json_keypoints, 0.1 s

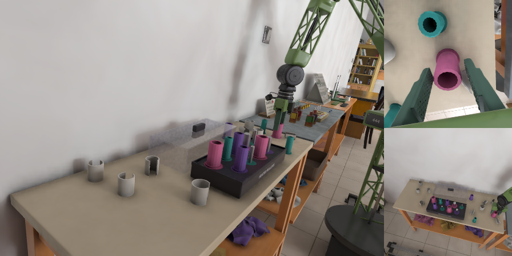R 706 -143 42, 0 0 -100, -84 -55 0, 52. Base. Camera 1486 743 332, -36 -89 -29, -93 34 11
{"arm": {"points": [705.7, -142.9, 161.8, 736.1, -122.8, 41.9, 676.0, -162.2, 41.6]}, "base": [0.0, 0.0, 0.000]}

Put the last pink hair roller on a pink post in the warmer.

{"arm": {"points": [705.7, -142.9, 161.8, 728.1, -128.0, 41.9, 683.9, -157.0, 41.7]}, "base": [0.2, 0.1, 0.000]}
